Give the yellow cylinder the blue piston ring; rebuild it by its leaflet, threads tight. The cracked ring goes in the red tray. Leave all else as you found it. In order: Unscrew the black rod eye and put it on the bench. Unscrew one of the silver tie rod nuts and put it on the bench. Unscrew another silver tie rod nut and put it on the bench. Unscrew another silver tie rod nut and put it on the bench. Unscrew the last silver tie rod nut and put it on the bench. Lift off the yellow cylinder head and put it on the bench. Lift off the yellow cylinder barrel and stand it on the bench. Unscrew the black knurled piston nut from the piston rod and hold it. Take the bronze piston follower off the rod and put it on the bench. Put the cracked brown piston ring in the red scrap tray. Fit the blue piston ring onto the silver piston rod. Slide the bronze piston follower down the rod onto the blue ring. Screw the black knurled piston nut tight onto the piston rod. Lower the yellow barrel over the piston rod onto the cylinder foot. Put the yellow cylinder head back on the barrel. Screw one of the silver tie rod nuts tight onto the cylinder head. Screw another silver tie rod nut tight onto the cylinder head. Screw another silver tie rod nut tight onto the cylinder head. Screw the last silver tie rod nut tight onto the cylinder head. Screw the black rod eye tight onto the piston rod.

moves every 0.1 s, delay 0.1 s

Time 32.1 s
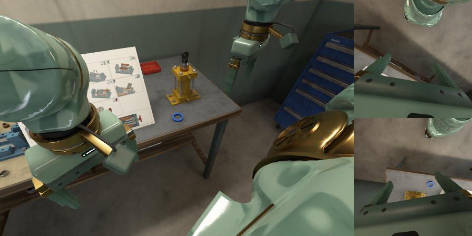C545 R548562347501600500430500429110e592483296 L467572279500600499430499428110e413502233 E454545

hold
E510500
E535499
E567498
E594497
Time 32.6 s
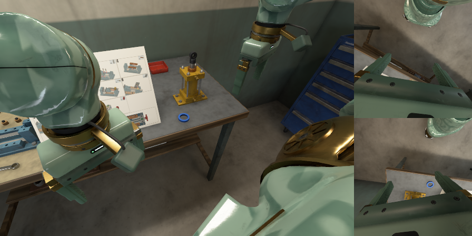C545 R557562343501600500424500435110e597484288 L471572282499600500425499434110e414502240 E459544

E604496
E593497
E564498
hold
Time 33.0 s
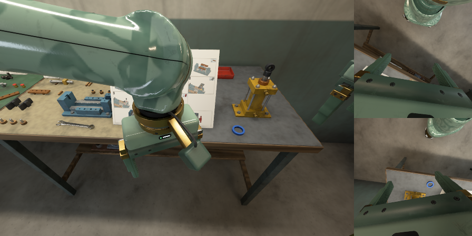C544 R600562309501600500404500472110e614484243 L496573289499600500404499471110e427502274 E483544

hold
hold
hold
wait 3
R500497499 L500497499
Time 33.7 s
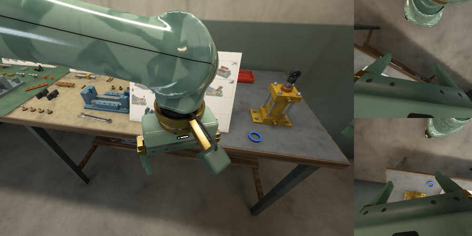C544 R606562301501600500402500479110e615484234 L501573289499600500402499478110e431502279 E487544

R500491499e502494498 L500491499e503485494
R500485499e505488498 L500485499e504475489
R501480497501500500500e504483498 L501479497501500500500e504473489
R500475498e503480497 L500475498e503472488
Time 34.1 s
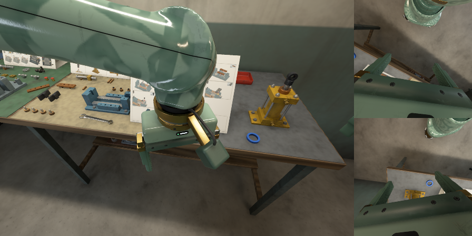C544 R605562303500600500402500479110e615485235 L500572290499600500402499478110e431500278 E487544

R499474499e503480498 L500474500e503472489
R500478500e503481500 L500478500e503476491
R500480500e503482501 L500480499e502479493
R500480500e503482500 L500480499e502479494
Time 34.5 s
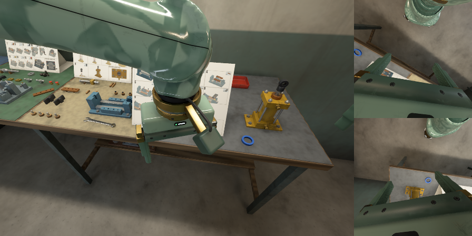C544 R604560306500600500402501479110e615486238 L500571294499600501402499478110e432498278 E487544

R500480499e503481500 L500480500e502479494
R500480499e503481501 L500480500e502479494
R500479500e503481501 L500479500e502478494
R500480500e503481501 L500480500e502479495
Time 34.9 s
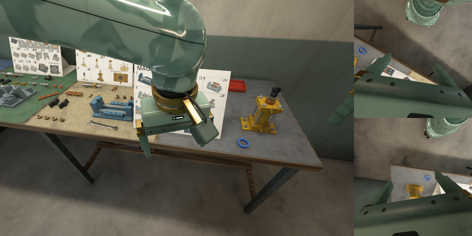C544 R604561310501600500402501479110e616487242 L499571298499600501402499478110e432498278 E487544

R500480500e502481501 L499480500e501480495
R499479501e502481501 L499479500e501479495
R499480500e503482502 L500480500e501480496
R500484500499500500500e504483502 L500484500499500500500e502482497
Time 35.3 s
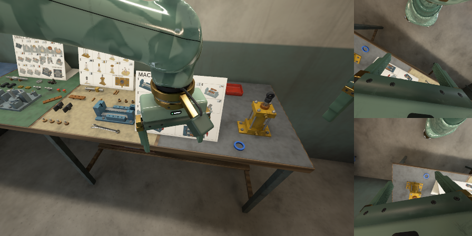C544 R603561314501600501402501479110e616488245 L498571301499600501402499478110e432498279 E487544

R500489500e504487503 L500489500e502486498
R500495500e503494502 L500495501e500493499
hold
hold
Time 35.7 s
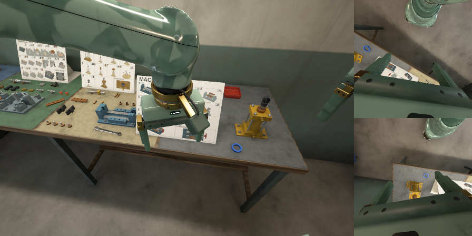C544 R602563315501600500402500479110e617488249 L498574303499600500402499478110e432498280 E487544

hold
hold
L500499499
B502498498
B505495495
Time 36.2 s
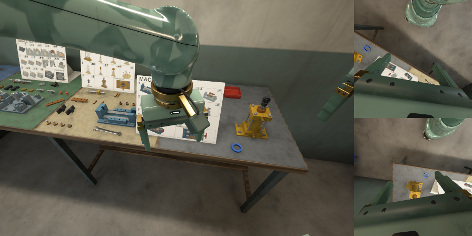C544 R602563315501600500402501479110e617488248 L498574303499600500402499478110e432498280 E487544

B508491491
B512488487
B515484484
B518480480
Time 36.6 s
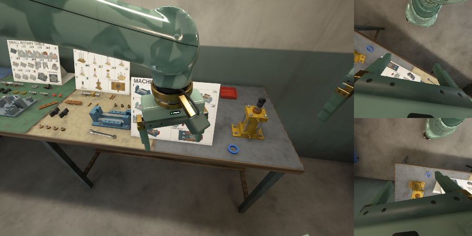C544 R602563315501600500402501479110e617488248 L498574303499600500402499478110e432498280 E487544

B521478477
B523476475
B525472472
B527471471
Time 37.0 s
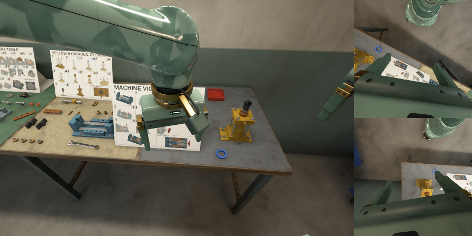C544 R603563315501600500402501479110e618488248 L498574303499600500402499478110e432498280 E487544

R501500500 B528470470
B528469469
B529468468
B529469469
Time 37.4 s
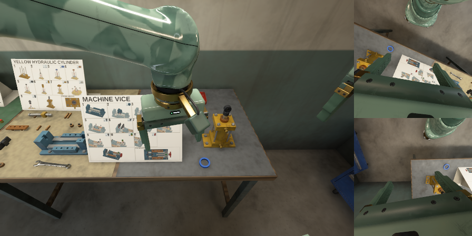C544 R602563315501600500402501479110e617488248 L498574303499600500402499478110e432498280 E487544

B528469469
B527470470
B526473473
B524475474
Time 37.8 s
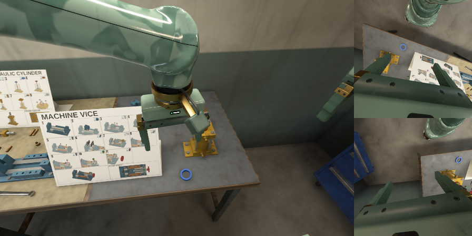C544 R602563315501600500402500479110e617488248 L498574303499600500402499478110e432498280 E487544

B521477477
B519479479
B516484483
B513487487
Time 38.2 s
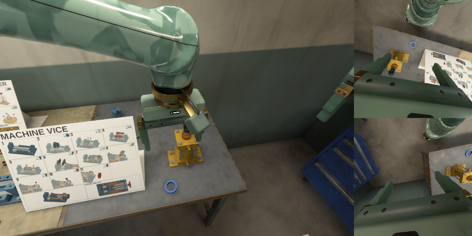C544 R602563315501600500402500479110e617488248 L498574303499600500402499478110e432498280 E487544

B509490490
B505494494
hold
hold
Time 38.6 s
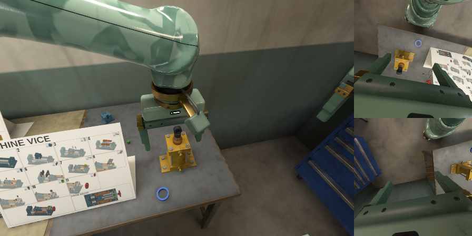C544 R602563315501600500402500479110e617488248 L498574303499600500402499478110e432498280 E487544

hold
hold
hold
hold
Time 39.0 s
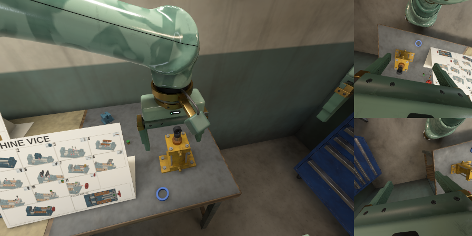C544 R602563315501600500402501479110e617488248 L498574303499600500402499478110e432498280 E487544

hold
L499499500501502500460
L498497501503510498460
L497496502506520497460
